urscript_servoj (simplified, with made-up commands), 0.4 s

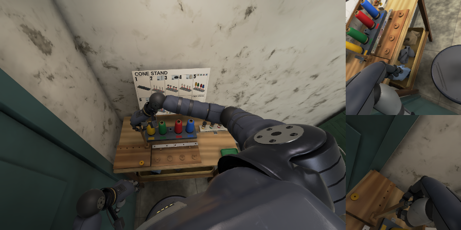R joints 37 36 -52 99 61 -61 -18, 507 -94 233, 0 0 -100, 47 88 0, 0, tips 15 36 124, 16 59 125, 6 44 70, -10 40 62, -21 39 56. L joints -15 14 -25 123 20 -88 -38, 268 97 141, -13 25 -96, -34 90 28, 96, tips 15 12 123, 21 -106 124, 4 -106 125, -13 -107 122, -28 -104 102. Torso joints 899. Base. Head -33 52. Camera 114 -41 823, 52 -33 -79, -54 -84 0
right: servoj([0.6476, 0.6310, -0.9020, 1.7321, 1.0652, -1.0562, -0.3078])
right: rq_move(255)
right: set_thumb([0.015, 0.036, 0.124])
right: set_index([0.016, 0.059, 0.125])
right: set_middle([0.006, 0.044, 0.070])
right: set_ring([-0.010, 0.040, 0.062])
right: set_little([-0.021, 0.039, 0.056])
left: servoj([-0.2645, 0.2434, -0.4401, 2.1520, 0.3519, -1.5400, -0.6578])
left: rq_move(0)
left: set_thumb([0.015, 0.012, 0.123])
left: set_index([0.021, -0.106, 0.124])
left: set_middle([0.004, -0.106, 0.125])
left: set_ring([-0.013, -0.107, 0.122])
left: set_little([-0.028, -0.104, 0.102])
set_torso([0.899])
set_base([0.000, 0.000, 0.0000])
set_head([-0.5685, 0.9092])

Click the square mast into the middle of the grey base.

right: servoj([0.6664, 0.6421, -0.8909, 1.7639, 1.0766, -1.0874, -0.2855])
right: set_thumb([0.016, 0.046, 0.121])
right: set_index([0.018, 0.049, 0.121])
right: set_middle([0.006, 0.044, 0.066])
right: set_ring([-0.010, 0.041, 0.058])
right: set_little([-0.021, 0.040, 0.053])
set_base([0.000, 0.000, 0.0002])
set_head([-0.5658, 0.9100])
